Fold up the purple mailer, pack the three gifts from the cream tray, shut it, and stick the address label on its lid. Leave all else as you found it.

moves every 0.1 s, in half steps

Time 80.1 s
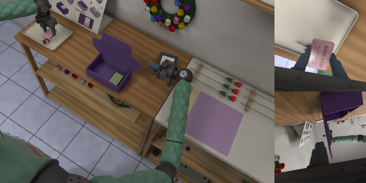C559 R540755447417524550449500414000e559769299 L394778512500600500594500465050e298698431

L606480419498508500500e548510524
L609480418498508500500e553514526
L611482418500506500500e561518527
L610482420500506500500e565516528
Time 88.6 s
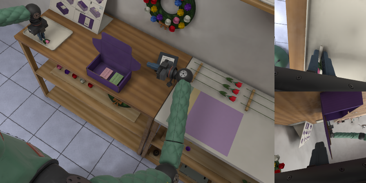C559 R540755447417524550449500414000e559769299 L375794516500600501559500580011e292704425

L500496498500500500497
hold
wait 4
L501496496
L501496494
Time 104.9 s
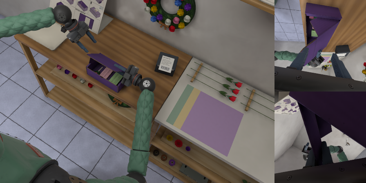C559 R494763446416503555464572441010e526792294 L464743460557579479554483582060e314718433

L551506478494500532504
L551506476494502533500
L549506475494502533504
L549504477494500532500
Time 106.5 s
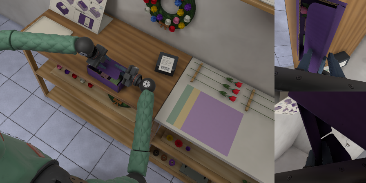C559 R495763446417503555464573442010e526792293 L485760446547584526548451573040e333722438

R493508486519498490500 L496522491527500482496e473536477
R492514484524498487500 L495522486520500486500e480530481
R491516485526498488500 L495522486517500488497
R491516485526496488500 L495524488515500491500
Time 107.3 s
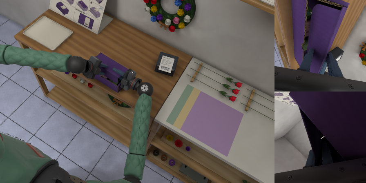C559 R492768443417502556477590462010e521794290 L482768443558570542540431560034e325733430

L502498499500500500508
L502498499
hold
hold
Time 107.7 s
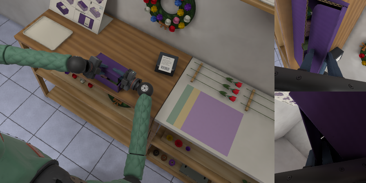C559 R493768443417502556477590463010e521795290 L482768443558570542540431560033e325733430

hold
R500496498500500500500 L500496498
hold
hold
hold
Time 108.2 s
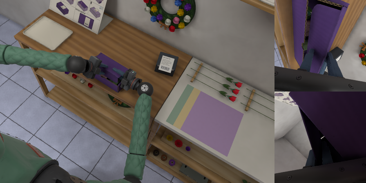C559 R493768443417503556477590462010e521794290 L482768443558570542540431560033e325733430

hold
R499500494501498502500 L502500499e507512496
R498500493 L504502499e509522490
L504502501
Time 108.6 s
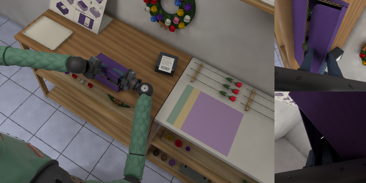C559 R493769443417502556477590463010e521794290 L482768443558570541540431560033e325735429

hold
hold
R500496498500500500500 L501496496
hold
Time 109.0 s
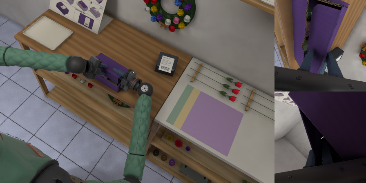C559 R493768443417502556477590463010e521794290 L482768443558570542540431560033e325736429

hold
L500498498
hold
R499498496
R497498495502498500500 L502500500
L503500503
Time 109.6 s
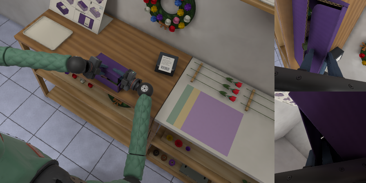C559 R493769443417502556477590463010e521794289 L482768443558570541540431560033e325736429

hold
hold
hold
R498498493501496502511
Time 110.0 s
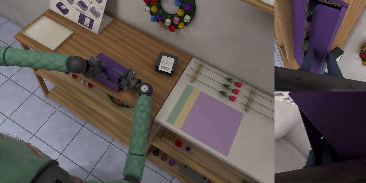C559 R493769443417502556477590463010e521795289 L482768443558570541540431560033e325736429

R498500493
R498502493
R502500492 L502498499502500499500
R523496483
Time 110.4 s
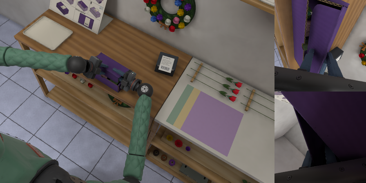C559 R493769442417501555477590463022e521795289 L482768443559569542539430560033e325736429

R545496470500500500500
R557496461
R560494459 L501500496498500501506
R557494461 L496508491485500513500
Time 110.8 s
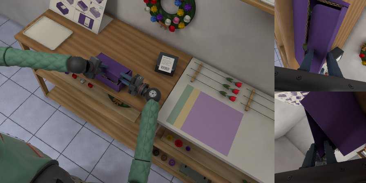C559 R504769434417502555477590463021e526794283 L482769443558571541540432561035e325736429

R558496465502502499500 L491516485473500524522
R573496479506516491500 L490514481470496532500e547476528
R593494492511532482503 L489512479471494534500e551478527
R601492498514542479500 L490516481482496522500e535492515
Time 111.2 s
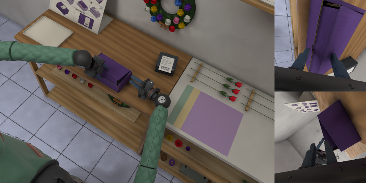C559 R521768431427505568480594471024e530793275 L480772439540588526551456574056e332731433

R601492498514542479500 L493524486494498509500
R601490498514542477500 L492530490
R599488498514542477500 L496528493
R603492499514542477500 L497524497
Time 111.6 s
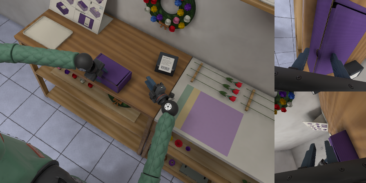C559 R543767430452508587490598486024e531794267 L479778438538589525551457575056e333734433

R603492501514542479500 L499518498
R595500509513538481500 L499514498
R581510524510532484500 L499510498
R556528549506518491500
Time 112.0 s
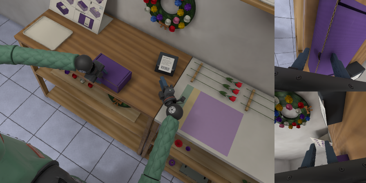C559 R563768434476505597501600495024e528795266 L479781438538589525551457575056e333735432

R534544570
R521542575500502500500
R517528564
R508512535
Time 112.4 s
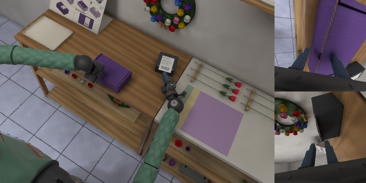C559 R567777448477504597501600496024e527794281 L479781438538589526551457575056e333735432

R502502509
hold
R500496498
R500496502 L500500498
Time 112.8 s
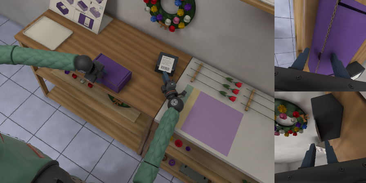C559 R568777449477505597501600496024e527794282 L479781438538589526551457575056e333735432

R504496517 L500486498
R507496531 L500468502498500501492e509482513
R510494535 L498446518493500504500
R509494529498500500476 L493438537487500509484
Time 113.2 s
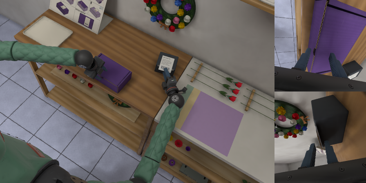C559 R569777455477505597501600495024e528792288 L479773441536591522552461576038e333732434

R504496516 L490446564482500516500
L488464582477500519484
L487470587474500520500e539460526
L486470591474500520484
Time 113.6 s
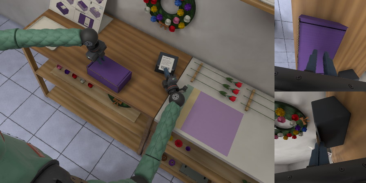C559 R570776457477505597501600495000e529791290 L476766458523597506556482581006e338723439

R500498498500500498500 L486468591474500520500
L486472581476500521500
L491480551485500513500
hold
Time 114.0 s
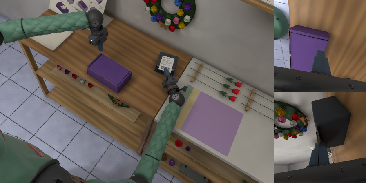C559 R570776457477505597501600495000e529791290 L474762473512599491557501582000e346717443

hold
hold
L500496498
hold
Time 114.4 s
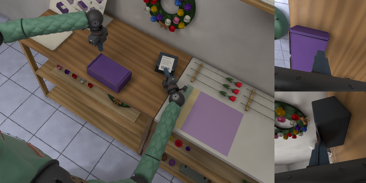C559 R570776457477505597501600495000e529791290 L474762473512599492557500582000e346717443

hold
L500498500
hold
hold
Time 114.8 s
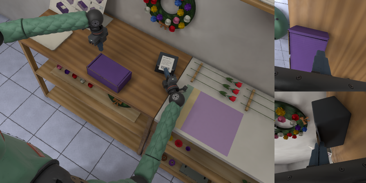C559 R570776457477505597501600495000e529791290 L474762473512599492557500582000e346717443

hold
Re510494509
Re530486497
Re546478491
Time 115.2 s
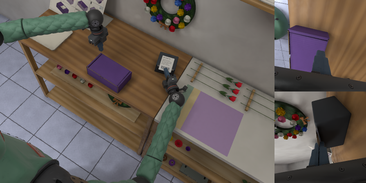C559 R570776457477505597501600495000e531790288 L474762473512599492557500582000e346717443

R500496498e550476488
Re552474490
Re552472490
R499492496e548472491
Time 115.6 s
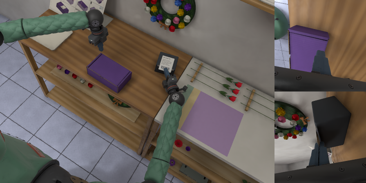C559 R570776457477505597501600495000e542786284 L474762473512599492557500582000e346717443

R496474484e538478487
R492454473
R490444467
R487440460
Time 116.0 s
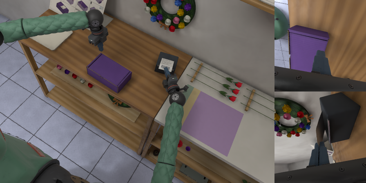C559 R568768452477505597501600495000e550782277 L474762473512599492557500582000e346717443

R484432447 L499496498
R476430438500500500500
R456440446500504500500
R435458461502506500500
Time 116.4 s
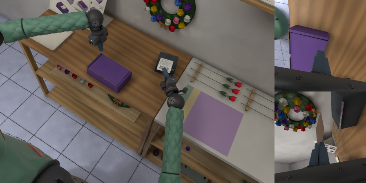C559 R561755440479506598502600495000e557778265 L474762473512599492557500582000e346717443

R410478480502508500500
R395492493500510500500e407564518
R387496499500512500500e371580532
R389498499500512500500e353578536
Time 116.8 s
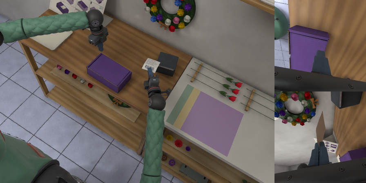C559 R539753439487505599501600495000e538790265 L474762473512599492557500582000e346717443

R391496498500512500500
R389498497500512500500
R391496498502512499500
R394498496502512499500
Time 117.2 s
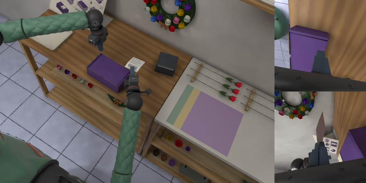C559 R516753439496505600501600495000e504803270 L474762473512599492557500582000e346717443

R394500496500512500500
R394498496500512502500
R394498496500512500500e355502514
R400504496500512500500e371494507 L508498492
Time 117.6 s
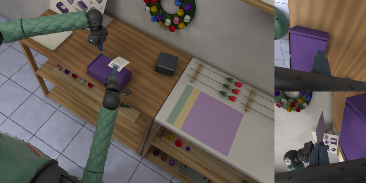C559 R493754438505505600500600495000e469806273 L474762473512599492557500582000e347717443

R426520500500508500500e416494500 L528500478
R457540506500506500500e473498491 L546504466501500502500
R485566509e511502488 L555506460
R504566509e521504491 L548504464
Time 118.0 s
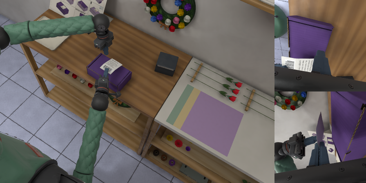C559 R485765440509506599500600494000e459806270 L483763466511599492557500582000e354718443

R505540503e515502499 L526500478
Re507500506
hold
hold
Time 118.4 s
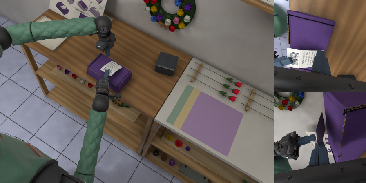C559 R485768441508505599500600495000e460806268 L485763465511599492557500582000e356719443

hold
hold
R505496497 L505498497
R505496497
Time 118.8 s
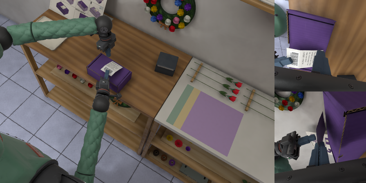C559 R486768441508506599500600494000e460806268 L486763465511599492557500582000e357719443

R503496497 L501496496
hold
hold
R500498498 L506498493
R500508498 L535506474
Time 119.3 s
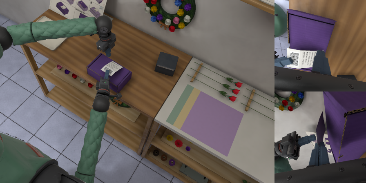C559 R486768441508506599500600494000e461806268 L486763464511599492557500582000e357719443

R502518500 L565514454e563514497
R502524499 L560530457e557516495
R502524499 L537540474
R499514498 L513544489
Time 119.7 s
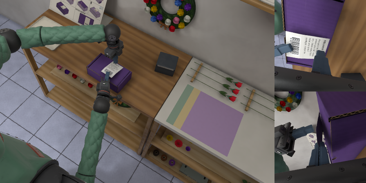C559 R486773441508505600500600495000e461806267 L497770457511599492557500582000e366722442

L501538494
L499530498
L501520496
L503508497
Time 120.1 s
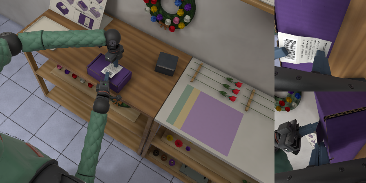C559 R486773441508505599500600494000e461806267 L497777457511599492557500582000e367726441

R503496497500500500510
hold
hold
hold
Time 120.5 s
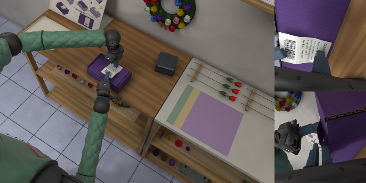C559 R486773441508505600500600495010e462806267 L497777457511599493557500582000e367726441

hold
hold
R499500496
R490498483
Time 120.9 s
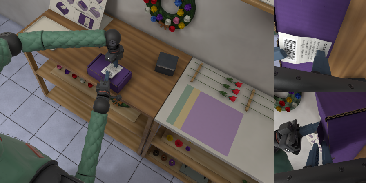C559 R486773441508505599500600495010e461806267 L497777457511599492557500582000e367726441

R481496469
R473496458
R476492457502500500511
R494486451
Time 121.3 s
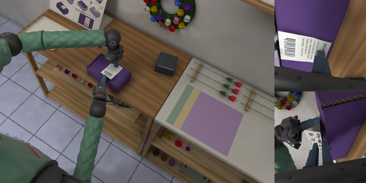C559 R481772434508505600500600495010e456806260 L497777457511599492557500582000e367726441

R511478441500500500531 L500500498
R528470429 L501488496
R540464423500500500519 L498476491
R544462420 L481474469
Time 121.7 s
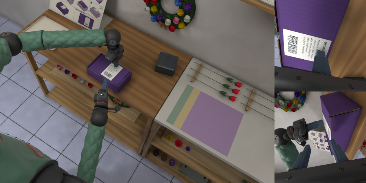C559 R486767420509506599500600494060e460806248 L497775456511599492557500582000e367725441

R540464423e553498445 L467484451
R525476450e539498468 L471502460
Re518500494 L487516478
L498522493
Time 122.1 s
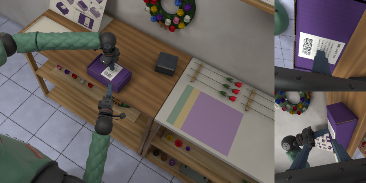C559 R491762409508506599500600494060e467805239 L492775449511599493557500582000e361727440

L500518498
R500498498 L502508499
L500500498
L501486496
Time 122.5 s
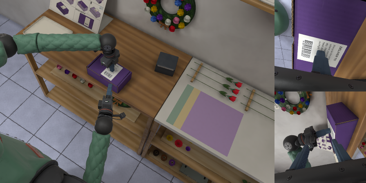C559 R491762410509506599500600494060e466805239 L492777449511599492557500582000e361728440

L498472491e501488506
L482472471e484490504
L467486451e470500497
L471506458
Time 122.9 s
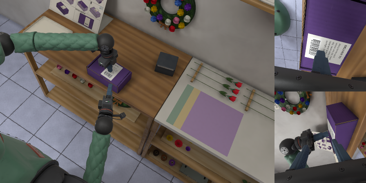C559 R492762410508506599500600494060e466805239 L488773443511599492557500582000e356726440

L488516481
L498522493
L503518497
L502510499
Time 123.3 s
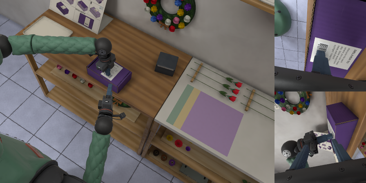C559 R492762410509506599500600494060e467805239 L486777441511599492557500582000e355728439

hold
hold
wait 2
R500498498
R499498498
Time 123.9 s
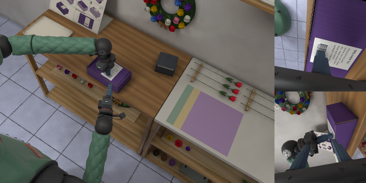C559 R491762410509506599500600494060e466805239 L486777441511599492557500582000e355728439

hold
R500498498
hold
L500498498
L500482498
L497460497500500500523
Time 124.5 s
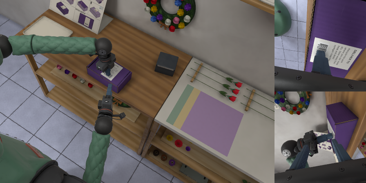C559 R491763410509506599500600494060e466805239 L486777441511599492557500582000e355728439

L485436492
L469426490500500500532
L447432499e452468509
L424450508500500500514e431468504
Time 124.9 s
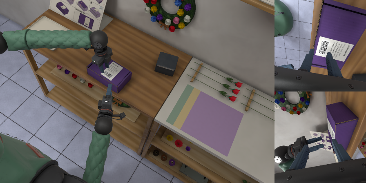C559 R491762410508505599500600494060e466805239 L480763441511599492557500582032e349722441

L411458511
L411460511500500500509
L410458513
L412458513500500502509
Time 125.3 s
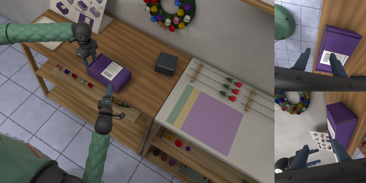C559 R491762410508506599500600494060e466805239 L461755444512599493557499582051e330716439

L413458511
L417464510e426466484
L447476507
L484490500
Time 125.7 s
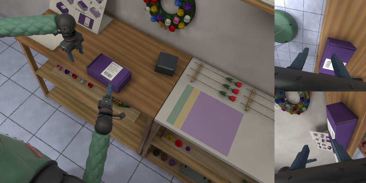C559 R491762410509505599500600495060e467805239 L444748447511599493557500582060e315710436

hold
hold
hold
hold
